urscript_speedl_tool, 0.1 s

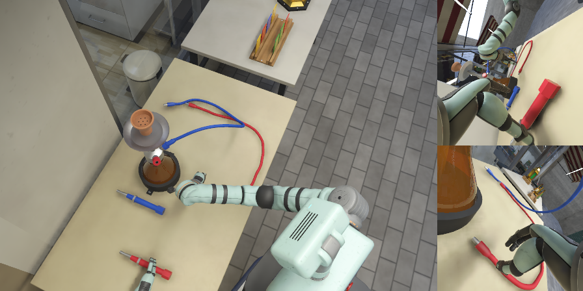R -77 1434 558, 1 100 1, 38 -1 93, 30, tips 13 18 104, 18 61 105, 4 61 106. L -251 1425 212, -19 85 49, -37 41 -84, 81, tips 13 10 103, 18 -89 104, 3 -90 105. Base. Camera 2260, 0 89 46, 100 0 0

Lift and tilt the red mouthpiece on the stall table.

speedl(in_tool([0.000, 0.000, 0.000, 0.00, 0.00, 0.00]), a=5) # right
rq_move(159) # right
set_thumb([0.000, 0.000, 0.000]) # right
set_index([0.000, 0.000, 0.000]) # right
set_middle([0.000, 0.000, 0.000]) # right
speedl(in_tool([0.000, 0.000, 0.000, 0.00, 0.00, 0.00]), a=5) # left
rq_move(0) # left
set_thumb([0.000, 0.000, 0.000]) # left
set_index([0.000, 0.000, 0.000]) # left
set_middle([0.000, 0.000, 0.000]) # left
set_base([0.000, 0.000, 0.00])
